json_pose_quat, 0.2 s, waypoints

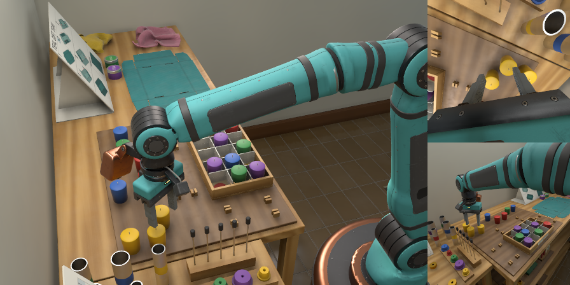R 715 192 101, 0 -1 -100, 54 84 0, 57. Camera 538 885 827, 7 -80 -60, -100 -8 -1
{"arm": {"position": [0.715, 0.192, 0.101], "rotation": [0.001, 0.280, 0.960, -0.003], "gripper": 0.057}}

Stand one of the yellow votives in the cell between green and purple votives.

{"arm": {"position": [0.731, 0.210, 0.101], "rotation": [0.003, 0.282, 0.959, -0.002]}}
